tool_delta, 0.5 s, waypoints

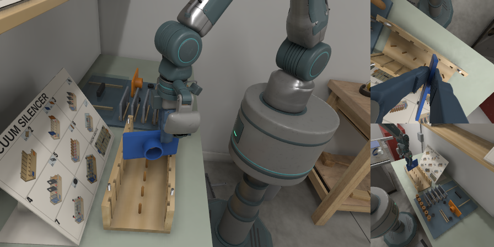R 7 409 499, -1 100 1, 30 1 -96, 8. Base. Camera 621, 8 58 81, 99 -14 0

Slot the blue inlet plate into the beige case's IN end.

R472634514499500532492 B500500500
